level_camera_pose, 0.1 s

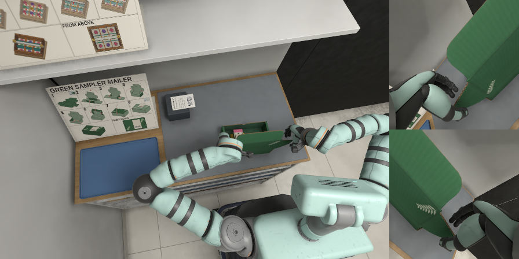R 394 871 312, 2 99 -14, -14 14 98, 33, tips 13 15 105, 17 59 106, 3 61 105. L 117 870 279, 1 99 -14, 10 -14 -99, 34, tips 13 -16 105, 17 -64 106, 3 -60 106. Base. Camera 1060, 0 93 38, 100 0 0
R598718328502599486486514598033t500500500i500500500m500500500 L529718320501599486510486401034t500500500i500500500m500500500 B500500500

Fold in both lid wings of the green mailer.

R598719328502599486486514598023t500505500i500494500m500495500 L529719320501599486510486402025t500496500i500506500m500506500
